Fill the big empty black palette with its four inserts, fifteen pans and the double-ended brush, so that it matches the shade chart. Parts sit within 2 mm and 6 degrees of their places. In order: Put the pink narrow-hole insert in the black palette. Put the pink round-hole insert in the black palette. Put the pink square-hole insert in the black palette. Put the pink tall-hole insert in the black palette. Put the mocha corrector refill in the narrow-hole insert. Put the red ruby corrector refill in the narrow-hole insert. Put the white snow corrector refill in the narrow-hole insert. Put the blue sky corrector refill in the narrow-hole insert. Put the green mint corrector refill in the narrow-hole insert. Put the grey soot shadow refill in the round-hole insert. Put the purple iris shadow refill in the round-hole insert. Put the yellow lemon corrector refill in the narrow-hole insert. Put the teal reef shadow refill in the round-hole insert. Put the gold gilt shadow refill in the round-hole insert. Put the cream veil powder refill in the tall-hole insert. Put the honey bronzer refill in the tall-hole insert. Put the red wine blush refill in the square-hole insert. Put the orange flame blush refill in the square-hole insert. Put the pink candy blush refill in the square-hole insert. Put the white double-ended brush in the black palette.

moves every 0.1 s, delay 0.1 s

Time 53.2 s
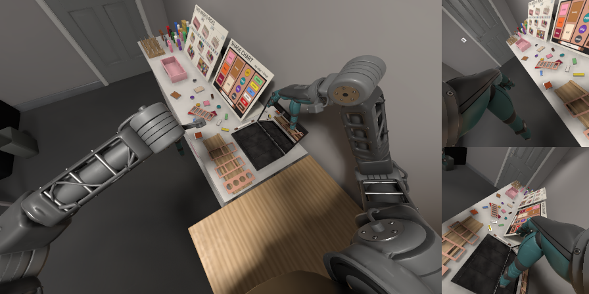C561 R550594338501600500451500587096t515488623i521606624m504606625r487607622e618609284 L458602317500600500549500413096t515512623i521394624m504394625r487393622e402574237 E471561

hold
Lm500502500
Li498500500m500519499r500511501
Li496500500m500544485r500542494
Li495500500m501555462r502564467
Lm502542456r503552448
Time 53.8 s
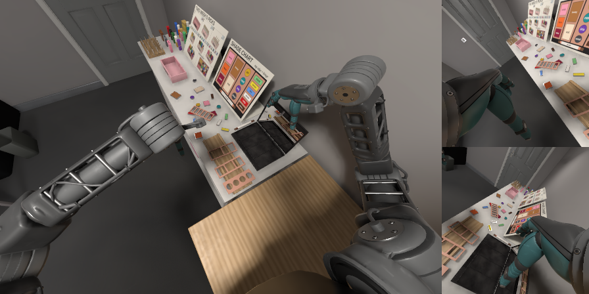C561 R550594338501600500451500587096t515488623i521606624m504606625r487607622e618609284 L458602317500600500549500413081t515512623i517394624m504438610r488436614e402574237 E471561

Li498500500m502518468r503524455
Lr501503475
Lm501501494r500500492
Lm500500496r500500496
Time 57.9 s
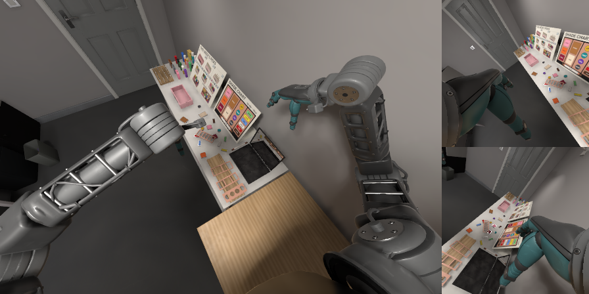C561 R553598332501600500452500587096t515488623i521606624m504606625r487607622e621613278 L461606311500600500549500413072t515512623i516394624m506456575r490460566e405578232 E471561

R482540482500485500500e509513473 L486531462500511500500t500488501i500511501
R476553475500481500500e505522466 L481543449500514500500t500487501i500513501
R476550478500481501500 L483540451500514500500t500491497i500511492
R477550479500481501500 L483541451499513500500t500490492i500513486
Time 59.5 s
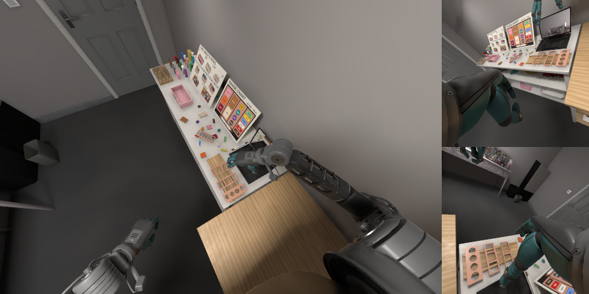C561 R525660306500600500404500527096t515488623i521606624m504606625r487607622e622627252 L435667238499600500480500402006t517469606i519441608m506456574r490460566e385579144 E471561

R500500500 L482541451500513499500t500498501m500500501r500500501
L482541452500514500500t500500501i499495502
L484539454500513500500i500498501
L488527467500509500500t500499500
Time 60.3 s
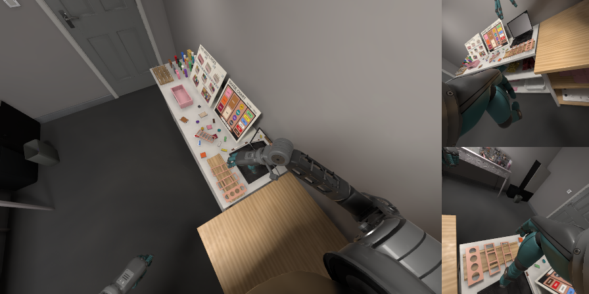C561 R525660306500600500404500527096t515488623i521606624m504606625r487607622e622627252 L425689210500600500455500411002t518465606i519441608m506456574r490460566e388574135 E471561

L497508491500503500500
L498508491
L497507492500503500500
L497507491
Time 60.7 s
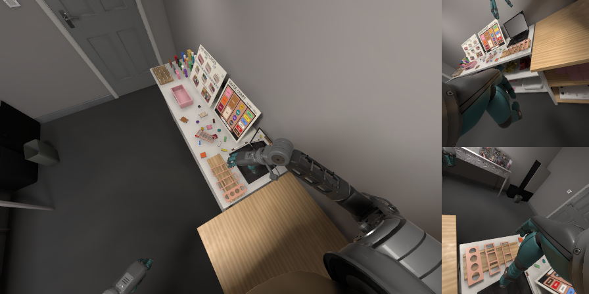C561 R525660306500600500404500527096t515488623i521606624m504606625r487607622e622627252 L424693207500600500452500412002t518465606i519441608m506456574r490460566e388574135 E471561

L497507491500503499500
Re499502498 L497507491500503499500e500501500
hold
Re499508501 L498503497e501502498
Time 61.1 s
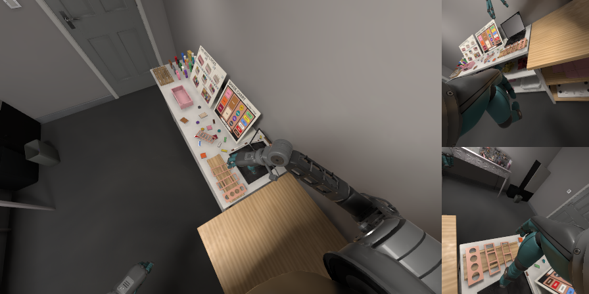C561 R526663313500600500403500526096t515488623i521606624m504606625r487607622e623630258 L425698208499600500451500413002t518465606i519441608m506456574r490460566e391577140 E471561

hold
hold
hold
hold
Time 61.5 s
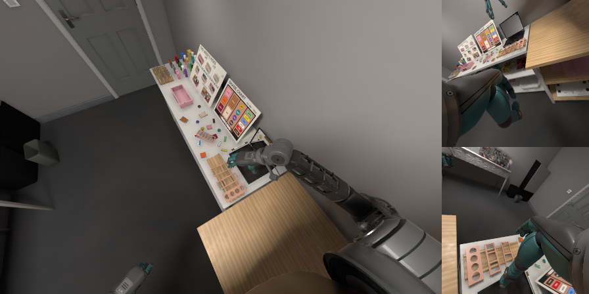C561 R525660306500600500404500527096t515488623i521606624m504606625r487607622e621628252 L423695203500600500449500414002t518465606i519441608m506456574r490460566e388575135 E471561

hold
hold
L500500500 B500500499
B502500495
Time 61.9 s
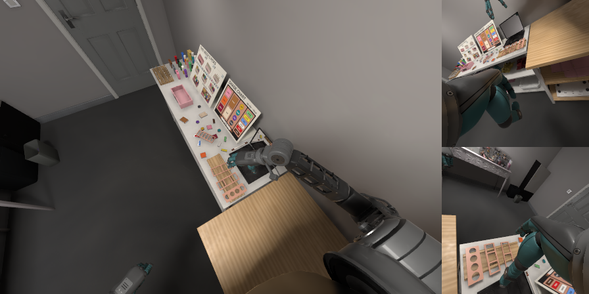C561 R525661306500600500404500527096t515488623i521606624m504606625r487607622e621628252 L423696203500600500449500414002t518465606i519441608m506456574r490460566e388575136 E471561

B504500489
B508500481
B511500473
B514500466
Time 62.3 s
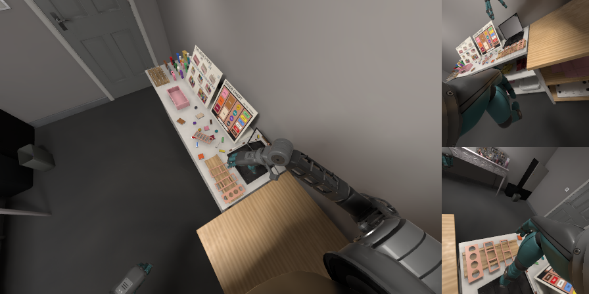C561 R524662313500600500404500529096t515488623i521606624m504606625r487607622e619629256 L420697212500600500447500415002t518465606i519441608m506456574r490460566e384576145 E471561

B516501459
B519502453
B523503447
B526503441
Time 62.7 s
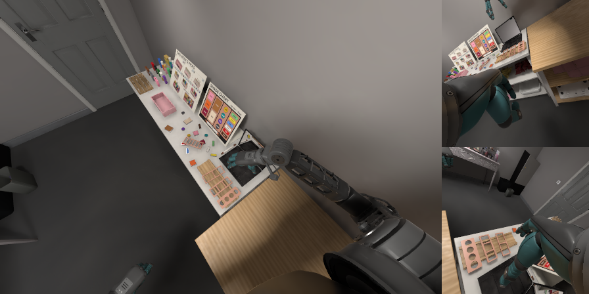C561 R531657311500600500405500533096t515488623i521606624m504606625r487607622e624625252 L423692214500600500444500417002t518465606i519441608m506456574r490460566e387571145 E471561

B529505435
B532507429
B535509425
B537512421
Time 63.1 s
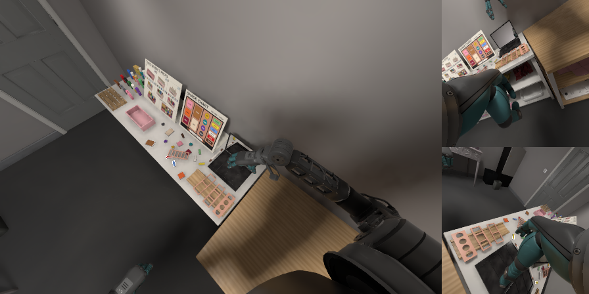C562 R528664310500600500406500535096t515488623i521606624m504606625r487607622e619632249 L417699216500600500442500419002t518465606i519441608m506456574r490460566e379579146 E471561

B538515418
B540518414
B541521412
B541525410
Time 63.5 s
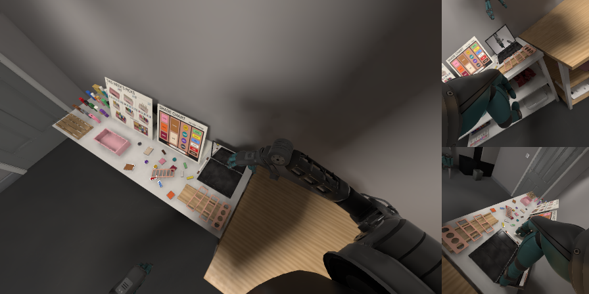C562 R533665310500600500407500536096t515488623i521606624m504606625r487607622e624632249 L421700218500600500441500419002t518465606i519441608m506456574r490460566e384579149 E471561

B540528409
B539530407
B537532407
B534535408
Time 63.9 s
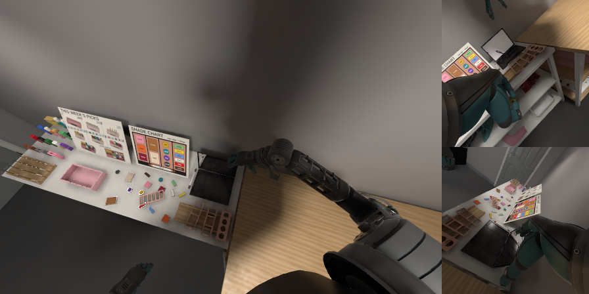C560 R530658313500600500407500537096t515488623i521606624m504606625r487607622e620626251 L417693221500600500440500420002t518465606i519441608m506456574r490460566e379573152 E471561

B531537409
B528537411
B525537413
B521537416
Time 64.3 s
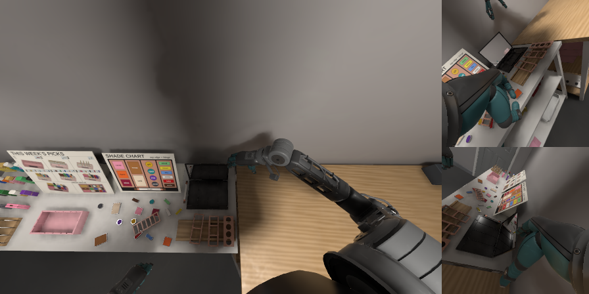C562 R527660310500600500405500532096t515488623i521606624m504606625r487607622e620627250 L419695212500600500444500417002t518465606i519441608m506456574r490460566e381574146 E471561

B518536419
B514534423
B511532427
B509529432
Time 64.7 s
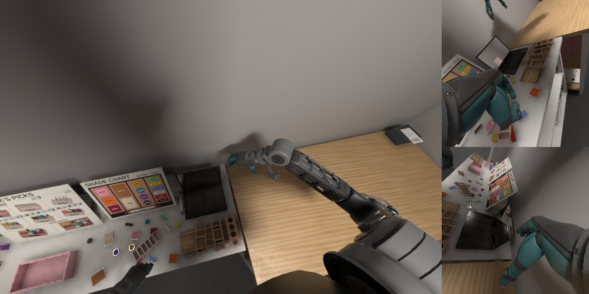C562 R528664307500600500406500534096t515488623i521606624m504606625r487607622e620631249 L418699212500600500443500418002t518465606i519441608m506456574r490460566e382578144 E471561

L500500500500500500500 B507527438
B505524444
B503521450
B502517456
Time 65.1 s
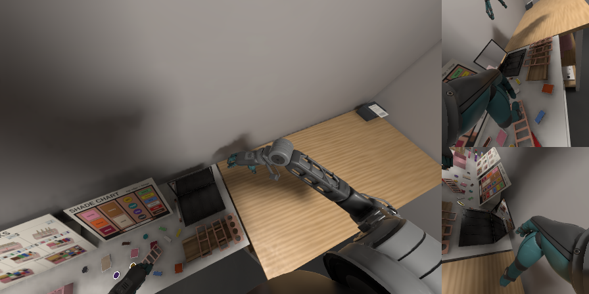C561 R526660309500600500404500529096t515488623i521606624m504606625r487607622e621628252 L422695208500600500447500415002t518465606i519441608m506456574r490460566e386575141 E471561

B501514462
B501512469
B500509477
B500506485
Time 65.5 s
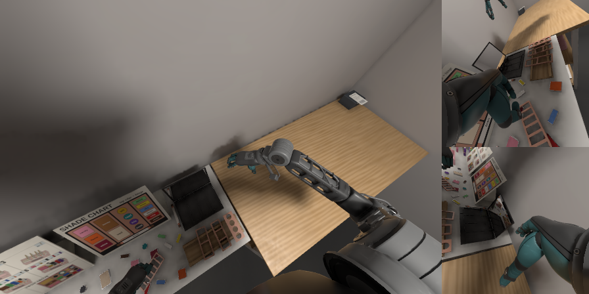C561 R526660309500600500404500528096t515488623i521606624m504606625r487607622e621628254 L423695206500600500448500414002t518465606i519441608m506456574r490460566e388575139 E471561

B500503492
hold
R500500500
hold
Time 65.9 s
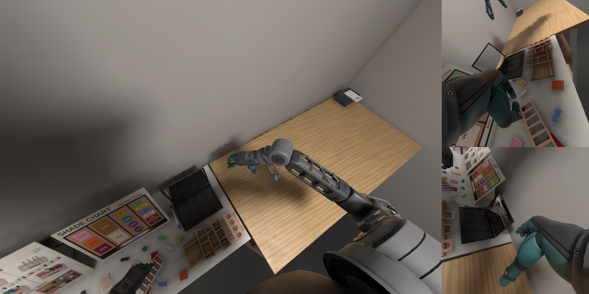C561 R524660310500600500403500526096t515488623i521606624m504606625r487607622e621628257 L424695205500600500450500413002t518465606i519441608m506456574r490460566e390575137 E471561

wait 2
E503500
E518502
E546505
E581510
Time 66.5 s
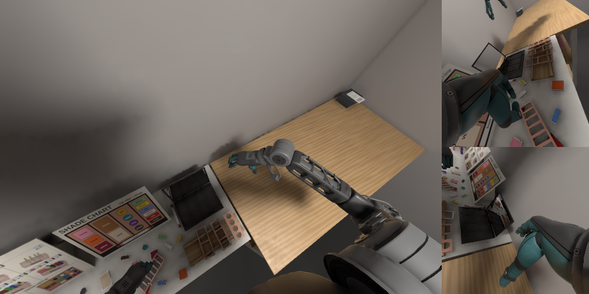C561 R526660310500600500404500527096t515488623i521606624m504606625r487607622e622628255 L423695206500600500449500414002t518465606i519441608m506456574r490460566e389575139 E474561

E614514
E639517
E651518
E651518
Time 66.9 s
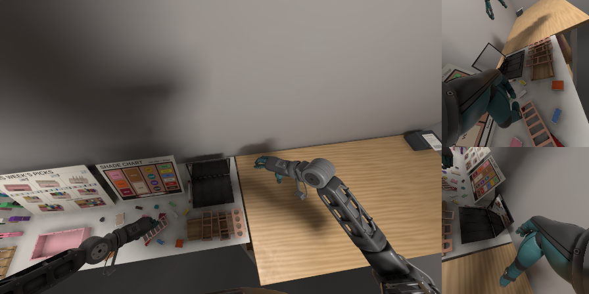C563 R553658294500600500421500561096t515488623i521606624m504606625r487607622e621625207 L419693237500600500420500440002t518465606i519441608m506456574r490460566e361572187 E503565

E637516
E611513
E575509
hold
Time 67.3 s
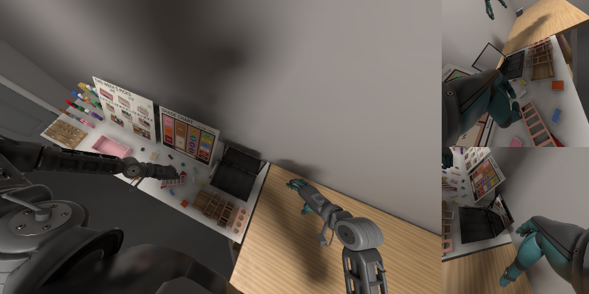C568 R577661260500600500468500595096t515488623i521606624m504606625r487607622e586628150 L434696287500600500400500494002t518465606i519441608m506456574r490460566e359575277 E533569

hold
hold
hold
hold
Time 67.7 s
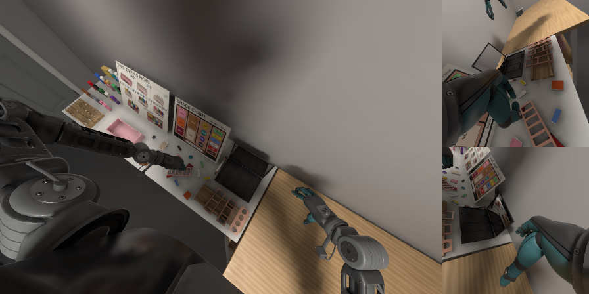C569 R582657248500600500482500598096t515488623i521606624m504606625r487607622e575625137 L445692295500600500400500508002t518465606i519441608m506456574r490460566e369572297 E535569

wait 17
Le500500500
Le500499500
Le500499500
Le500500500
Le500500500
L499500500e499500500
Le499499500
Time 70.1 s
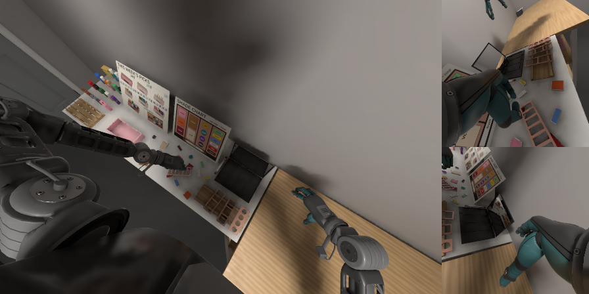C569 R582657248500600500482500598096t515488623i521606624m504606625r487607622e575625137 L445692295500600500400500509002t518465606i519441608m506456574r490460566e369572297 E535569

Le500500500
Le500500500
Le500500500
Le500500500
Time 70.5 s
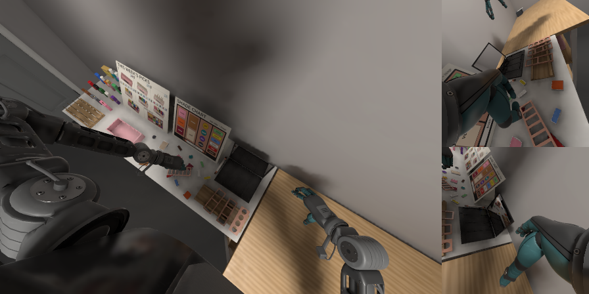C569 R582657248500600500483500598096t515488623i521606624m504606625r487607622e575625137 L445692295500600500400500509002t518465606i519441608m506456574r490460566e369572297 E535569

L497505502500499500500
Re500500500 L492517504500498499500e494516490
Re500500500 L487529506500498497500e486533472
L486537506499498495500e479549452
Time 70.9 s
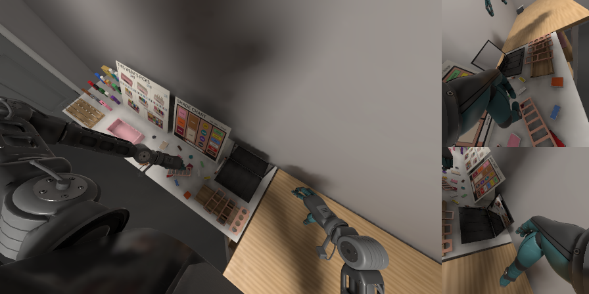C569 R582657248500600500483500598096t515488623i521606624m504606625r487607622e575625137 L443698296499600502400499506002t518465606i519441608m506456574r490460566e370574298 E535569

L484540507498499494500e475558437
L480543508498497493500e474560430
L471540510e473552428
L464533512
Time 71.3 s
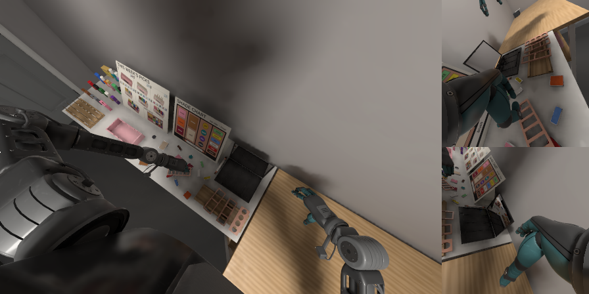C569 R582657248500600500482500598096t515488623i521606624m504606625r487607622e575625137 L448706295504600499401504512002t518465606i519441608m506456574r490460566e369586293 E535569

hold
hold
hold
hold
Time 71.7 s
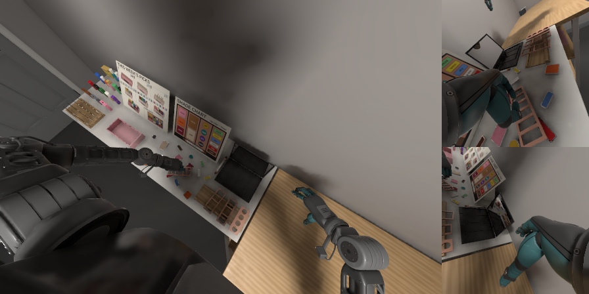C569 R582657248500600500482500598096t515488623i521606624m504606625r487607622e575625137 L438711298505600499400505505002t518465606i519441608m506456574r490460566e363593279 E535569

hold
L501516503
L503530506
L505530504
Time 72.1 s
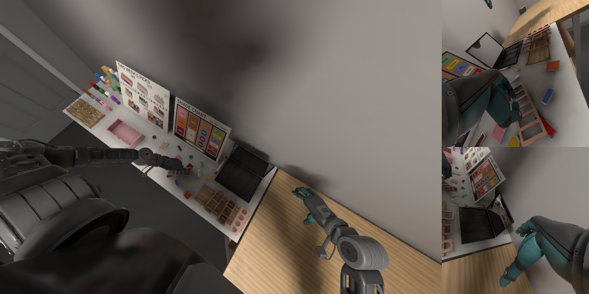C569 R582657248500600500482500598096t515488623i521606624m504606625r487607622e575625137 L439716299505600500400505505002t518465606i519441608m506456574r490460566e365599276 E535569

L503517501500501500500
L499508500
L499505500t500496500i500505500
hold
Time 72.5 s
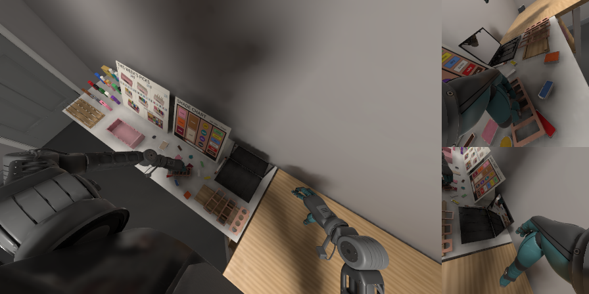C569 R582657248500600500482500598096t515488623i521606624m504606625r487607622e575625137 L439721299505600500400505506000t518463606i519443608m506456574r490460566e367604274 E535569

Li500505500
Lt500503501i501505500
Lt500501500i500502499m500500499r500500499
Lt501498498i501503497m500500497r500500497
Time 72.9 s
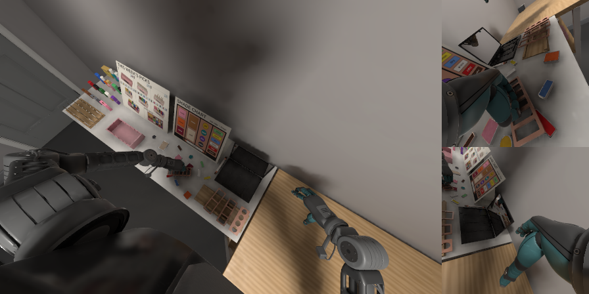C569 R582657248500600500483500598096t515488623i521606624m504606625r487607622e575625137 L439721299505600500400505506000t518463606i519447608m506456574r490460566e367604274 E535569

L500501499t500496498i500503497
L500496499t501495498i501505498m500500497r500500497
L500489499i501505498m500500497r500500497
L500483500m500500497r500500497
L502481500500499500500t501494497m500500497r500500497
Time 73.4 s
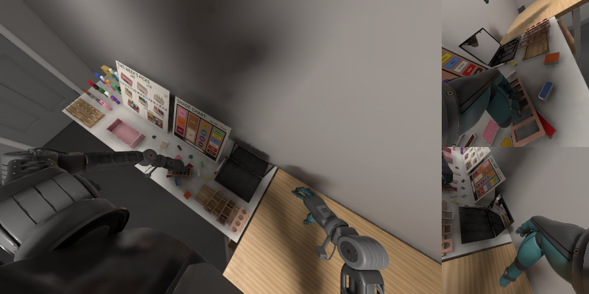C569 R582657248500600500482500598096t515488623i521606624m504606625r487607622e575625137 L439719299505600500400505506000t518463606i519447608m506456570r490460562e366600276 E535569

L514485497500496500500e500485517
L526490494500492500500m500500497r500499497
L526495495500493500500
L517497497500495500500m500500497r500499498
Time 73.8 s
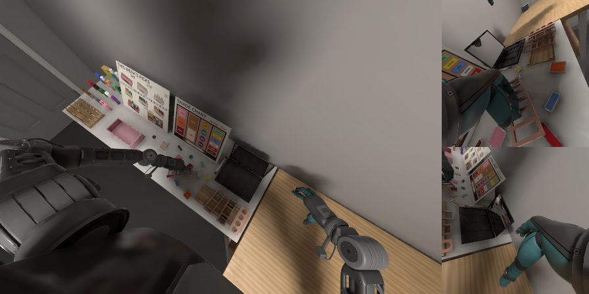C569 R582657248500600500483500598096t515488623i521606624m504606625r487607622e575625137 L447713297505600500400505498000t518463606i519447608m507456566r490459558e367596284 E535569

L512498497500497500500
L514499496499498499500m500499498r499499499
L512499497500498499500e513495523
L508499497500497500500e513492524
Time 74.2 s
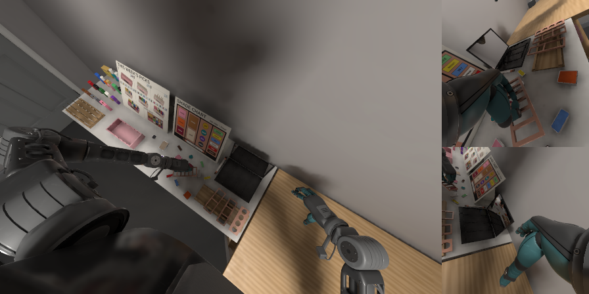C569 R582657248500600500482500598096t515488623i521606624m504606625r487607622e575625137 L452713296506600500400506494000t518463606i519447608m507455564r490458557e371595291 E535569

L507497501500497500500m500500499r500499499
L508499498499497501500
L509500496500497501500
L510499498501497500500
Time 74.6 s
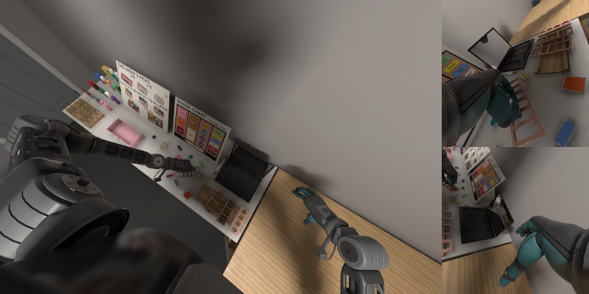C569 R582657248500600500483500598096t515488623i521606624m504606625r487607622e575625137 L455712296505600501401505490000t518463606i519447608m507455563r490457556e375593298 E535569

L509499497500497500500
L510499497
L510499499500497500500
L520499496500494500500
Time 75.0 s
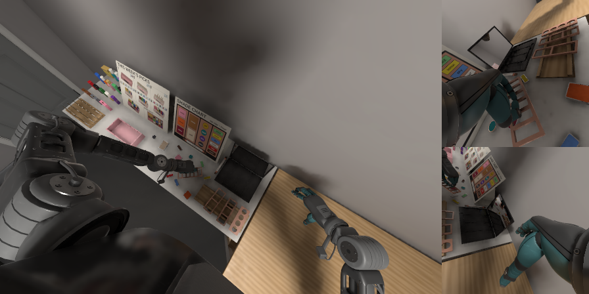C569 R582657248500600500483500598096t515488623i521606624m504606625r487607622e575625137 L458712295505600501401505487000t518463606i519447608m507455563r490457556e378594300 E535569

L541498491500488500500
L561497487500484500500
L567499484500481501500
L566500484500481501500
